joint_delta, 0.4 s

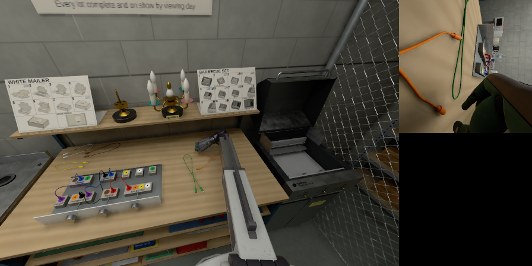R joints 15 80 275 58 -89 -163, 818 -21 55, 61 43 -66, -57 82 1, 8, tips 15 28 122, 15 66 123, 6 36 87, -9 31 79, -18 32 70. Torso joints 692. Base. Camera 39 151 825, 77 -18 -61, -23 -97 0

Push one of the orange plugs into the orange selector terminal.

R485495518445494519501t500500500i499501500m500500500r500500500l500501500 B500500500
